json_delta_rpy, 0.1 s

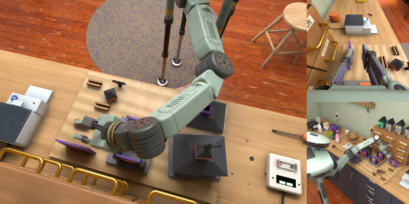R 890 -19 154, 21 -79 -58, -97 -26 0, 24. Base. Camera 920 241 713, -35 -21 -91, -51 86 -1

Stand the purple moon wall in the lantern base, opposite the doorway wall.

{"arm": {"position": {"x": 14.1, "y": -12.5, "z": -3.6}, "rotation": {"roll": -1.0, "pitch": -0.4, "yaw": 0.0}}}
